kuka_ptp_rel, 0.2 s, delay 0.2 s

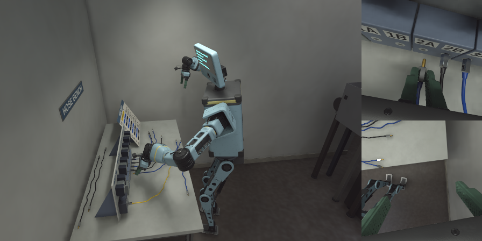R joints 141 73 -99 115 -69 104 -161, 356 -364 429, 14 7 -99, 44 -90 0, 110. L joints 68 64 -81 103 -138 62 -109, 502 413 71, 46 18 -87, 35 -94 -1, 14. Torso joints 507. Base. Camera -14 1429 1085, 19 -85 -49, -98 -22 1

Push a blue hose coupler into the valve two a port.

L: PTP_REL {A1 0.15, A2 -0.44, A3 0.09, A4 -1.66, A5 0.16, A6 -0.78, A7 -0.96}
L: GRIP(0.0)
